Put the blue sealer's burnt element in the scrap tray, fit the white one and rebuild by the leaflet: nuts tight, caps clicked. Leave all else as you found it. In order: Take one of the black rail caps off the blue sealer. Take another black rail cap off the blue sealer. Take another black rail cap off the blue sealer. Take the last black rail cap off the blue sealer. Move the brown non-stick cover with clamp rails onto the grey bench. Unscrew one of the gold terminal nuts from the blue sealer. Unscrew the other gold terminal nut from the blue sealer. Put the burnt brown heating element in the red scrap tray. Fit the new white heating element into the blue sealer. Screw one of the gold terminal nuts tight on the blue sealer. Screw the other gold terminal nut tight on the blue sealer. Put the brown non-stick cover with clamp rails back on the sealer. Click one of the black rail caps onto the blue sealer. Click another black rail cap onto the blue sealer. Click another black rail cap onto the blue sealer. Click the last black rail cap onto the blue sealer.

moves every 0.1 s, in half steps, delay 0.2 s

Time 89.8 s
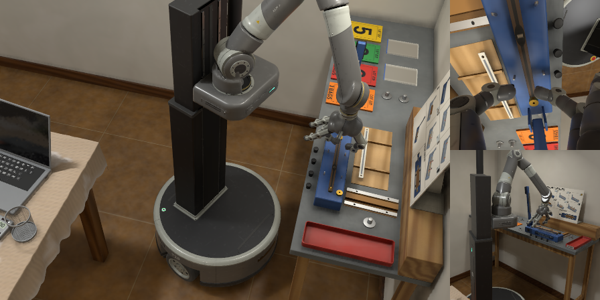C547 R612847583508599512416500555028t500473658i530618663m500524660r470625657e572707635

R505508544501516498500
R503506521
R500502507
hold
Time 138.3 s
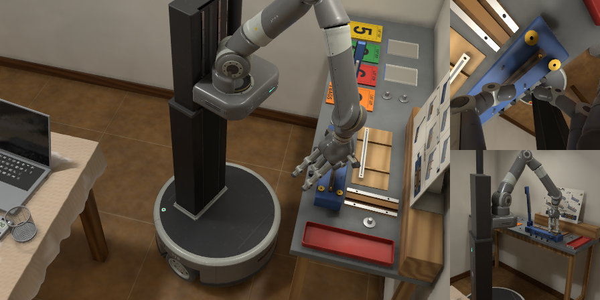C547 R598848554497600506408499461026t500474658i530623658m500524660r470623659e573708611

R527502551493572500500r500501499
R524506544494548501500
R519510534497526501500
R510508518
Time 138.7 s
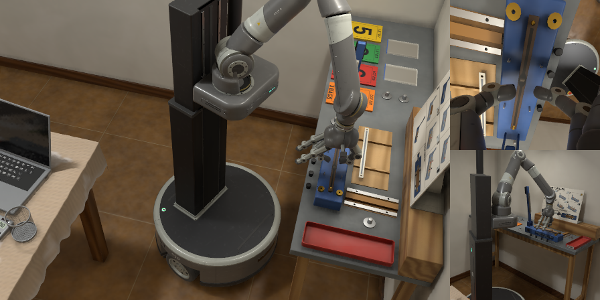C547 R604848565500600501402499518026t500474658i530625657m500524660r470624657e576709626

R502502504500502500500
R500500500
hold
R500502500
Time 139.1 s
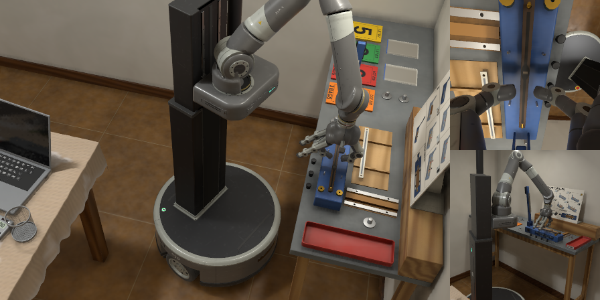C547 R606849568499600500403499526026t500474658i530625657m500524660r470624657e577710632

R498510499
R498522499
R500528500
R500524500t500504500m500496500
R500514500t500505500m500495500
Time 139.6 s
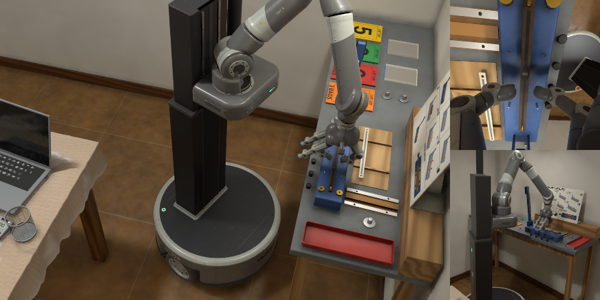C547 R606852568499600500403499525026t500474658i530625657m500524660r470624657e579712631

R498504499499498497500m500495500
R500500500501500498500t500503500m500495500
R500498500500504500500t500503500m500495500
R500500500500502500500t500503500m500495500
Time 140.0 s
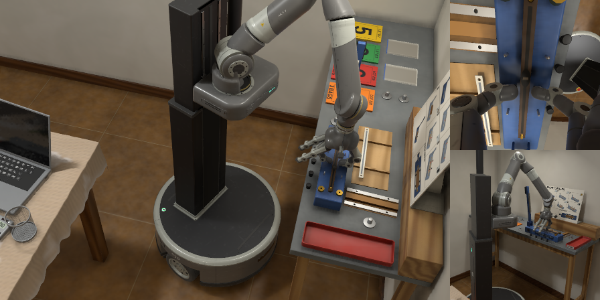C547 R606856568500600500403500525018t500478658i530625657m500520660r470624657e581713629

R499500502500498500500t500504500m500495500
Rt500504500m500495500
R500500500t500504500m500498500
Rt500500499m500498498
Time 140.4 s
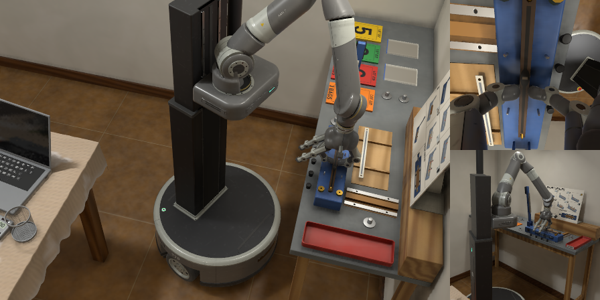C547 R606855568500600500403500526010t500481658i530625657m500514660r470624657e581713629

Rt500502498i500497502m500495497r500497503
R500500500t500503497i500493506m500492495r500493506
R500490500t500504497i500493506r500493506
R500482500i500492506m500491496r500492506
R500476500t500505498i500492506r500492506
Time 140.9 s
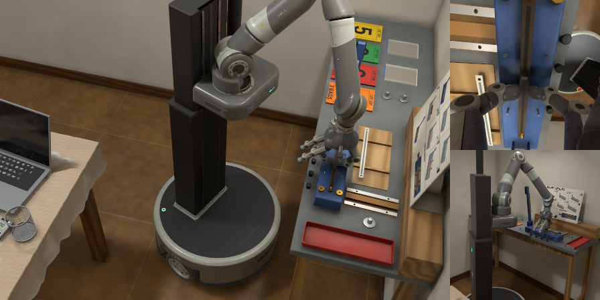C547 R606855568500600500403500525008t500481658i530621660m500513660r470622660e581713630

R502476494i500492506r500492506
R501478472500494500500t500505497i500492505r500492505
R502482446502486501500i500492505r500492505
R504488421504472501500i500493504r500492505
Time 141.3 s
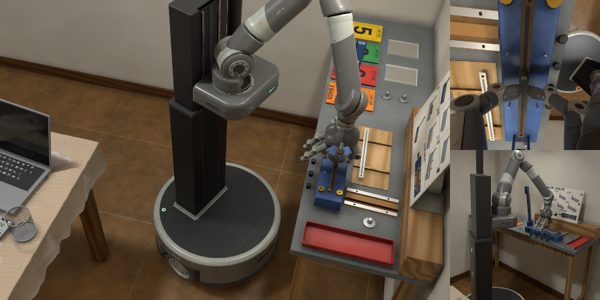C547 R606851568500600500403500525008t500481658i530612667m500513660r470612667e578711631

R504494410506456499500i500492504r500492505
R502496408506446499500
R503496411506440499500i500495503
R503498414506436502500i500495502
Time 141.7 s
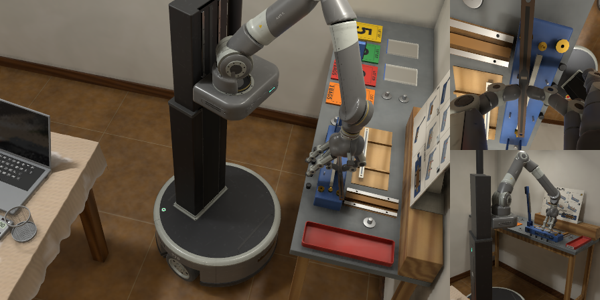C547 R607848552500600502400500504008t500481658i530602673m500513660r470602673e580712618

R502500416506436502500
R504500417506436502500
R504500417506436502500
R504500417505436503500
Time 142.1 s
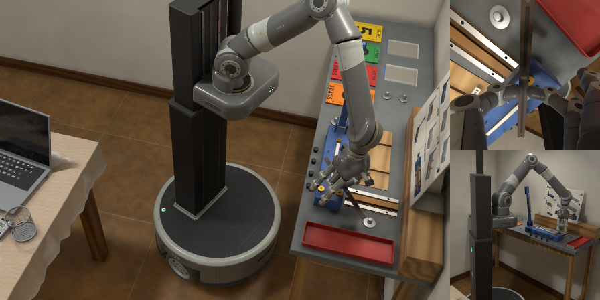C547 R607848533496600507410499457008t500481658i530595676m500513660r470599675e581717600

R504500417502436504500
R505502412502440504500
R504508410502444504500
R503518411502456504500
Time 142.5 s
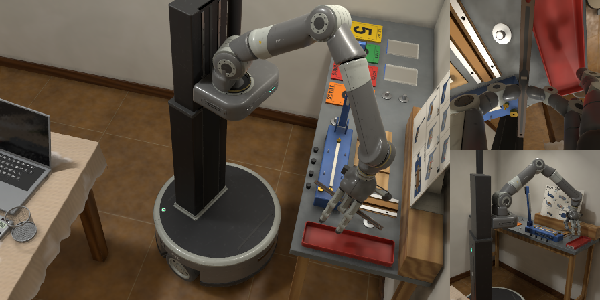C547 R608848514490599507442500419008t500481658i530595676m500513660r470599675e581725585

R504528421501470503500
R503538452500484500500
R501540484
R500526500
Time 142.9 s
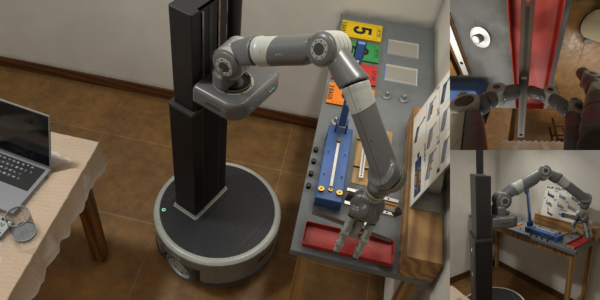C547 R609851495484599505472501404008t500481658i530595676m500513660r470599675e582737571

hold
hold
hold
R498508499498500499500
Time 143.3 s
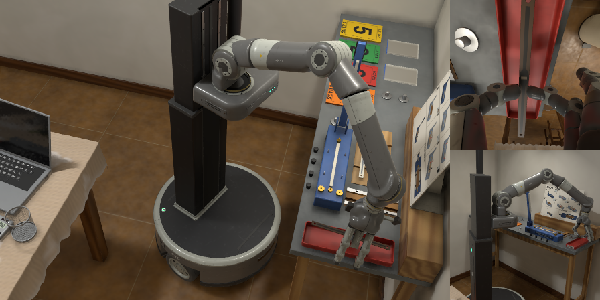C547 R609857493484599505475501403008t500481658i530595676m500513660r470599675e582741568

R499518497m500493496
R499522497t500504497m500494497
R498522499
R500522500499500497500
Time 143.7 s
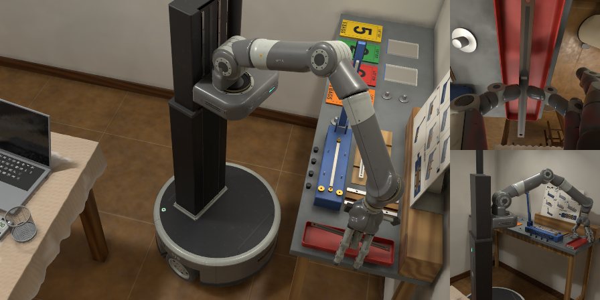C547 R609859493485599504475500403008t500481658i530595676m500513660r470599675e583742568

R500520500t500503498m500496498
R500512500500500500500t500501499m500499499
R500504500500498500500t500499500m500501500
Rt500497500m500502500
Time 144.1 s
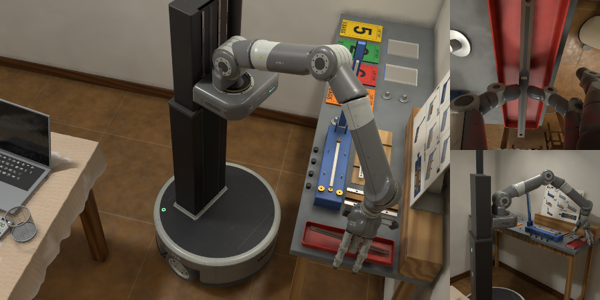C547 R609864493486599504475500403008t500481658i530595676m500513661r470599675e583744566

R498500499500502500500t500496500m500504500
R498500499t500492500i500514493m500510500r500512493
Rt500495500i500517491r500518488
Ri500517490r500518488
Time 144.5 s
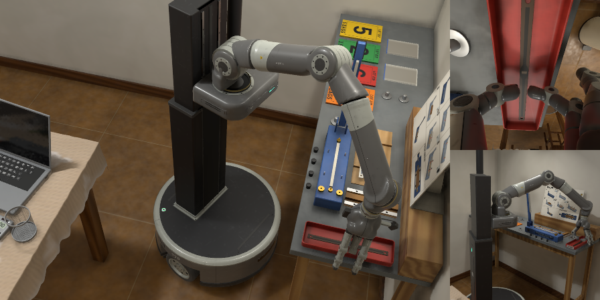C547 R609864493486599504475500403012t500479658i530595676m500515661r470599675e583744566

Ri500516489r500512491
R500496500i500513490r500509493
R502482501i500509493
R502464504500498500500r500505496
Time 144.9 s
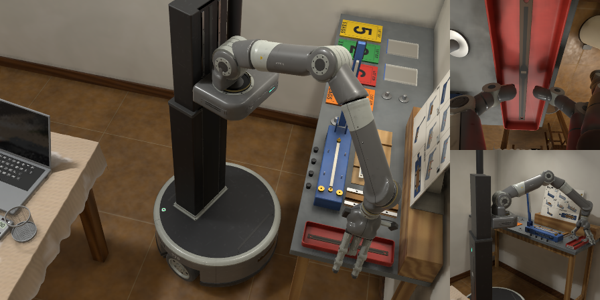C547 R609865493486599504474500403025t500474658i530615665m500523661r470619662e583744566

R505444515500490500500i500503497
R511434531498478499500r500502498
R523446560499464497500
R528466585502456497500
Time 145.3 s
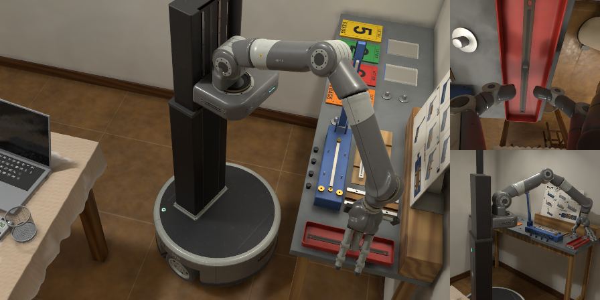C547 R609857494486599504477500403026t500474658i530624658m500523661r470623658e582739569

R534486594501456498500
R534496591499462497500
R526504574501474498500
R517504554503486499500
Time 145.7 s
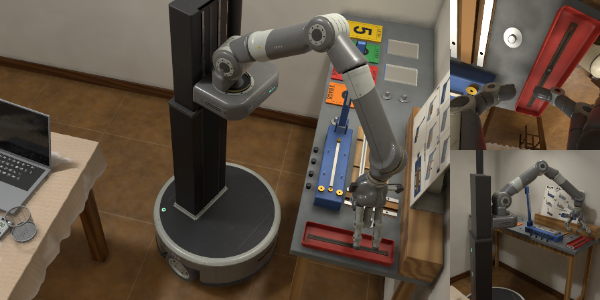C547 R615849510488599499508500400026t500474658i530625657m500523661r470624657e580725581

R509504527
hold
R500500500500500500500
hold
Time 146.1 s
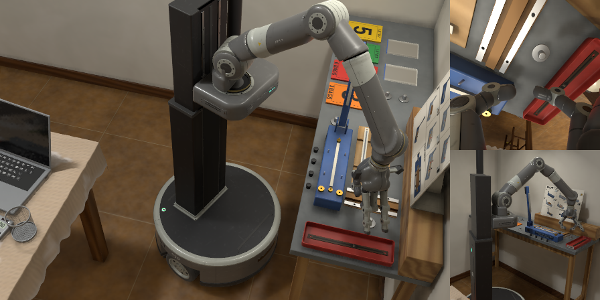C547 R619850522489599498521500402026t500474658i530625657m500523661r470624657e579721587

hold
hold
Rt500493508i500495504m500508507r500496504
Rt500475518i500485512m500528518r500485512
Rt500450520i500474517m500551518r500475517
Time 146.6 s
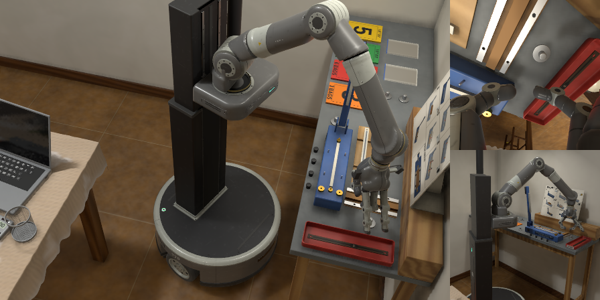C547 R619850523489599498521500402026t500474658i530625657m500523661r470624657e579721587

Rt500448511i500472516m500556508r500472516
Rt500463502i500480510r500480510
Rt500477496m500518497
Rt500488497
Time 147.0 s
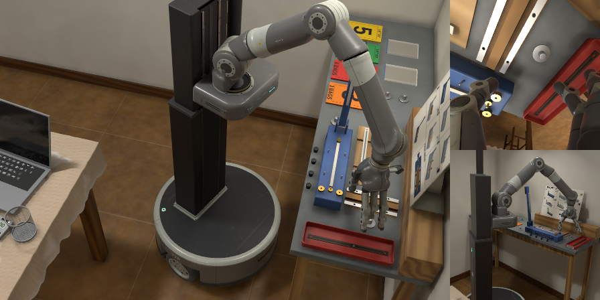C547 R619850522489599498521500402118t500431680i530600673m500573681r470601674e579721587

hold
R501498503t500502499i500495500m500496500r500495500
R507490519500498500500t500511499i500487500m500488500r500487500
R514484540500494500500i500488500m500488500r500488500
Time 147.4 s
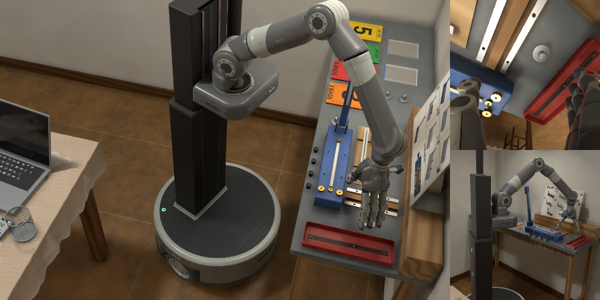C547 R619850522489599498521500402152t500408676i530591678m500590678r470591678e579721587

R526484567501482498500t500509499i500488500m500489500r500489500
R531490587501470498500t500508500i500488500m500489500r500489500
R535492597502460497500t500507500i500488500m500489500r500489500
R535496599502452497500t500507500i500488500m500489500r500489500
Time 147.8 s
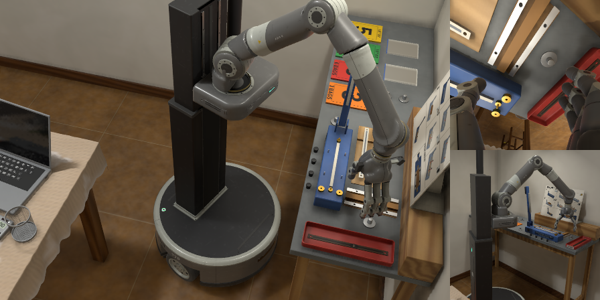C547 R623847531490600498528500404133t500420676i530576678m500577678r470577678e578718592

R534498598502448497500t500507500i500488500m500489500r500489500
R535500597503446495500t500508500i500488500m500489500r500489500
R533502596505446496500t500509500i500488500m500489500r500489500
R533504596504448498500t500509500i500489500m500489500r500489500
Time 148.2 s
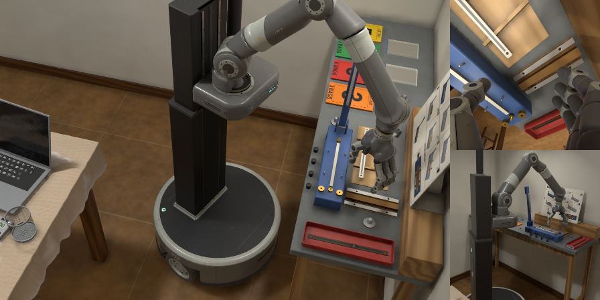C547 R630846553494600496559500419111t500428676i530561678m500563678r470563678e576712601

R535508597504448498500t500510500i500495500m500495500r500495500
R536516595507450497500t500510500i500496500m500495500r500495500
R532532590506458499500t500511500m500496500r500496500
R528546578503466499500t500510500e531522518
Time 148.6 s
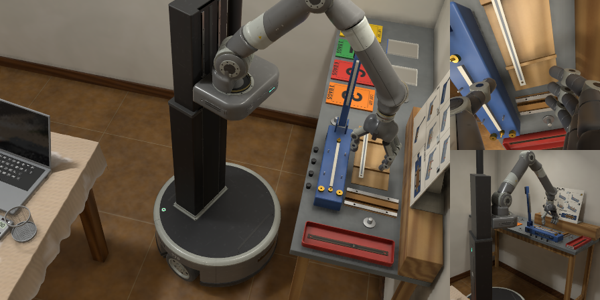C547 R638847574498600497587500450089t500438676i530549678m500551678r470551678e575710606

R520552554503480499500t500500499i500498500e533526512
R508548524503492499500t500502500i500497500m500496500r500496500e527524503
R501528506t500500499i500499500m500499500r500499500e514514497
R500508500t500504500i500499500m500499500r500499500
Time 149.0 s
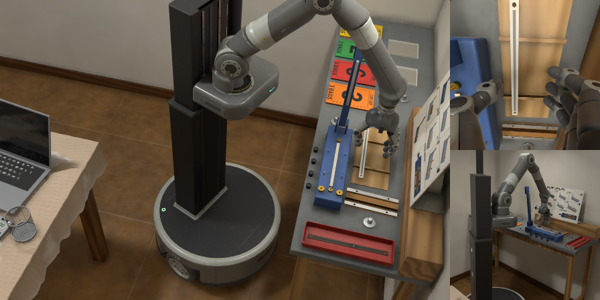C547 R644856591499600499597501474076t500448676i530547678m500547678r470547678e581714609

Rt500503500i500501500m500501500r500501500
Rt500502500i500501500m500500499r500500499
R500502500t500502500m500501500r500501500
R500510500501502498500i500501500m500501500
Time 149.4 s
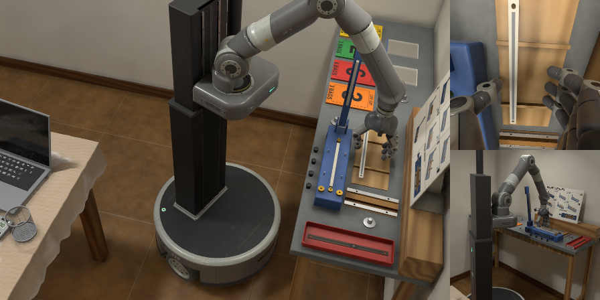C547 R645860592499600500597501475073t500449676i530545678m500546678r470546678e583716609

R502520501
R503526499
R501526498t500504500i500496500m500496500r500496500
R498516499t500505500i500495500m500495500r500495500
